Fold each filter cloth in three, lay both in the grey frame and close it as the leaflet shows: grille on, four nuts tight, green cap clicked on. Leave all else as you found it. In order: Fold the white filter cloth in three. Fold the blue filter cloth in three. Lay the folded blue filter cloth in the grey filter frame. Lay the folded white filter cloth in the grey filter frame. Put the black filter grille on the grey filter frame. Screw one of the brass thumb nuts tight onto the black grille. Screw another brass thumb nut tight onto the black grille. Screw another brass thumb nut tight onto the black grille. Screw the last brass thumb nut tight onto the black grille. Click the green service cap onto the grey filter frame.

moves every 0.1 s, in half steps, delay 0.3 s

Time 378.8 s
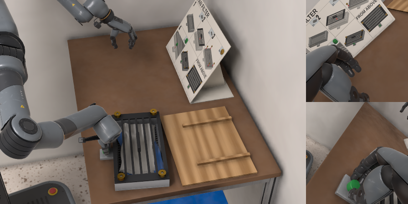C541 R450815547499600500490500599014t515529623i525560625m506558624r486543556e406719468 L461785669499600500401499489046t517484624i526422625m506422625r485422621e360711709

R497510499
R499510498
R499512498
hold
hold
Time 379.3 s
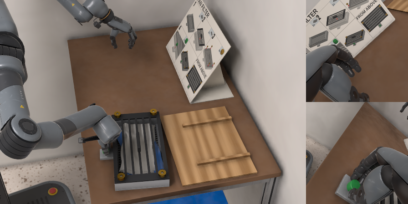C541 R450815547500600500489500599014t515529623i525560625m506558624r486543556e406719468 L461785669499600500401499489046t517484624i526422625m506422625r485422621e360711709

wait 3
R499508498
R499506498
R500504500
R501502497
hold
R499502498t506531488m500486493
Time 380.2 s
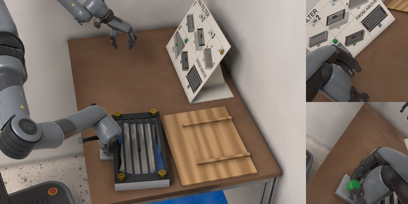C541 R450815547500600500489500599014t515529623i525560625m506558624r486543556e406719468 L461785669499600500401499489046t517484624i526422625m506422625r485422621e360711709

R496500498
hold
R500500500t505529489m500488493
R499498503t504522493i499486495m500491495
R499500503
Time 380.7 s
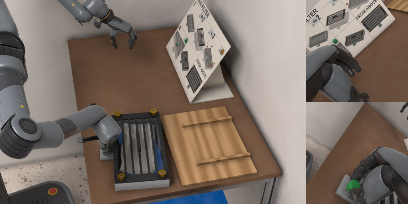C541 R450815547499600500490500599014t516529624i525560625m506558624r486543556e406719467 L461785669499600500401499489046t517484624i526422625m506422625r485422621e360711709

R499504503
R500506500
R499506498
R500506500t504526491i499484494m500490495
R500506500t504529489i499483493m500488494
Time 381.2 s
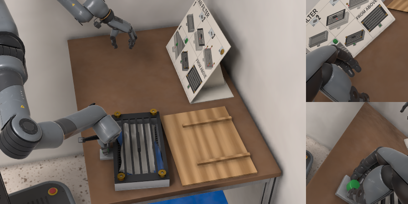C541 R450815547499600500490500599014t517528624i525560625m506558623r486543556e406719468 L461785669499600500401499489046t517484624i526422625m506422625r485422621e360711709

R500504500t504528490
R500504500t503522493i499486495m500491496
R500506500
R500508500
R499512498t504524492i499485494
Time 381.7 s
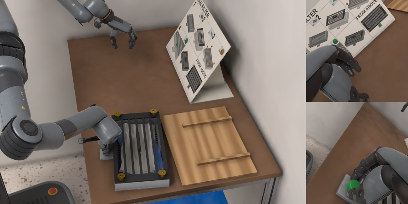C541 R450816547499600500489500599014t516529624i525560625m506558623r486543556e406720468 L462786669499600500401499489046t517484624i526422625m506422625r485422621e360711709

R499512498t504527491i499484494m500489495
R499512498t504530489i499482493m500488494
R499512498498500501500t504531488i498481493m500487494
hold
R501514497497500499500
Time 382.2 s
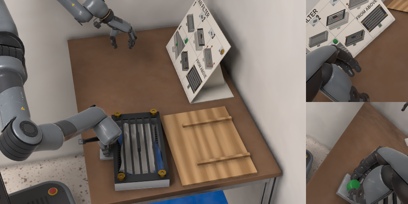C541 R450817548500600500489500599014t516529624i525560625m506558623r486543556e406721468 L461785669499600500401499489046t517484624i526422625m506422625r485422621e360711709

R501514497496500500500
hold
R502502499500500500500
hold
hold
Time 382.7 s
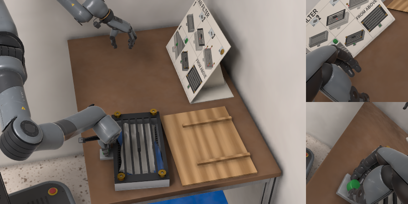C541 R450817548500600498490502599014t516528624i525560625m506557623r486543556e407721468 L461785669499600500401499489046t517484624i526422625m506422625r485422621e360711709

hold
hold
R503500501t503525492i499486495m500491496
R503496501t501509498i500495499m500497499
R503494501t500499500i500501500m500501500
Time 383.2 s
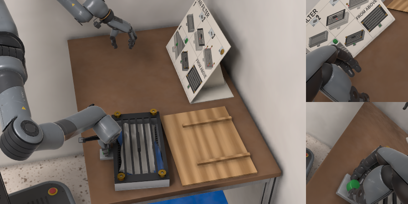C541 R450817548500600498490502599014t516529624i525560625m506557624r486543556e407721468 L461785669499600500401499489046t517484624i526422625m506422625r485422621e360711709

R502488499t500499500i500501500
R499468498t500498499i500501499m500501499
R495448496t500498500i500501500m500502500
R494430490t500495500i501507500m500507501r500499503
R495418484501502502500t500491500i501512499m500513500r500499505e462450488 Le500502500
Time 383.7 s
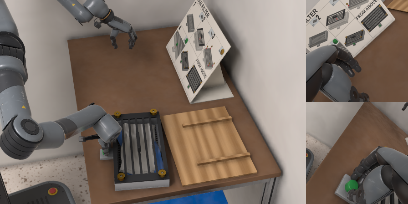C541 R450815548500600498490502599017t516527624i525563626m506559624r486543556e407720468 L462785669499600500401499489046t517484624i526422625m506422625r485422621e360711709

R500416469503512501500t501489500i501514499m500516500r500500506e407508475
R506418449503524501500t501493500r500499505e368556476
R508428436500528500500r500499505e375568493
R509440438500526500500i500501500e400560506
R508456453500522500500r500499503e430550513
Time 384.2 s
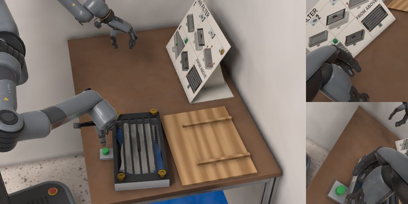C541 R450794543500600500496500600041t517517624i526575625m506574624r487542561e397709464 L462786670499600500401499489046t517484624i526422625m506422625r485422621e360712709

R506468468498516501500t500501500e455544514
R506482482
R502496492501502502500
hold
R500500500
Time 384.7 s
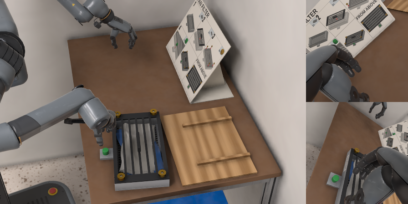C541 R452781530501600500516500599046t517516624i526578625m506577624r487540566e372724465 L462785669499600500401499489046t517484624i526422625m506422625r485422621e360711709

hold
hold
hold
hold
hold
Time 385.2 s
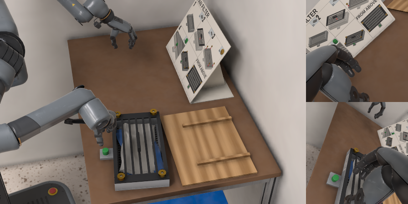C541 R452781529500600501516499599045t517516624i526578625m506577624r487540566e372726465 L461785669499600500401499489046t517484624i526422625m506422625r485422621e360711709

hold
hold
hold
hold
hold
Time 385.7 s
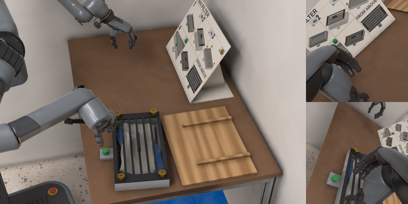C541 R452781529500600501516499599045t517516624i526578625m506577624r487540566e372726465 L461785669499600500401499489046t517484624i526422625m506422625r485422621e360712709

hold
hold
hold
hold
hold
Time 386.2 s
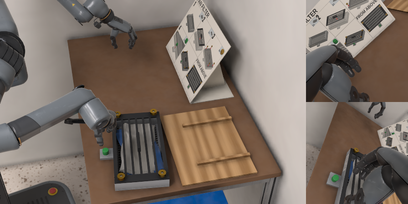C541 R452781529500600501516499599045t517516624i526578625m506577624r487540566e372726465 L461785669499600500401499489046t517484624i526422625m506422625r485422621e360712709

done
